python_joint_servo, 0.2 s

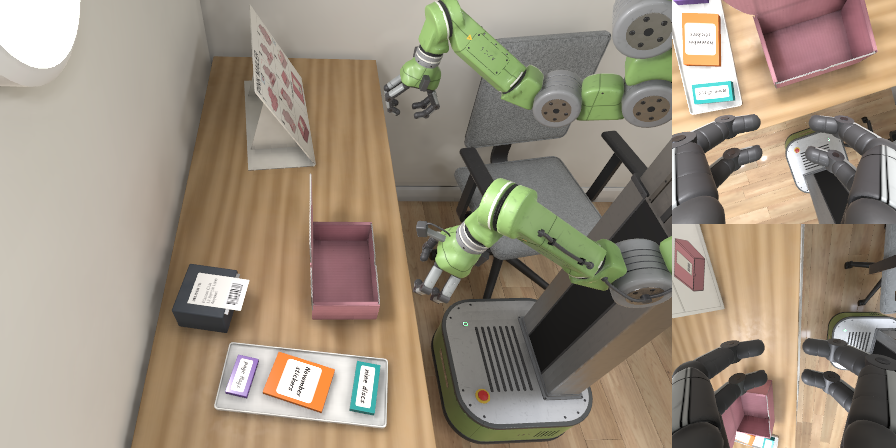R joints 24 -30 87 62 129 142 -76, 457 -343 216, 17 0 -98, -98 1 -17, 36, tips 18 -26 131, 18 26 130, -18 26 131, -18 -26 131. L joints -8 -28 64 87 134 135 -151, 477 126 191, 29 -11 -95, -35 -94 0, 46, tips 19 31 130, 18 -31 130, -18 -30 130, -18 31 131. Torso joints 768. Base. Camera 721 608 976, -7 -61 -79, -100 5 5
right.servo_j([0.412, -0.518, 1.518, 1.079, 2.252, 2.470, -1.331])
right.gripper.move(0.036)
right.move_thumb(0.018, -0.026, 0.131)
right.move_index(0.018, 0.026, 0.130)
right.move_middle(-0.018, 0.026, 0.131)
right.move_ring(-0.018, -0.026, 0.131)
left.servo_j([-0.136, -0.480, 1.123, 1.515, 2.337, 2.349, -2.632])
left.gripper.move(0.046)
left.move_thumb(0.019, 0.031, 0.130)
left.move_index(0.018, -0.031, 0.130)
left.move_middle(-0.018, -0.030, 0.130)
left.move_ring(-0.018, 0.031, 0.131)
torso.move(0.768)
base.move(0.000, 0.000, 0.000)

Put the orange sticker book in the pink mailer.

right.move_middle(-0.018, 0.025, 0.131)
right.move_ring(-0.018, -0.027, 0.131)
left.gripper.move(0.067)
left.move_thumb(0.018, 0.048, 0.143)
left.move_index(0.018, -0.048, 0.143)
left.move_middle(-0.018, -0.048, 0.143)
left.move_ring(-0.018, 0.048, 0.143)
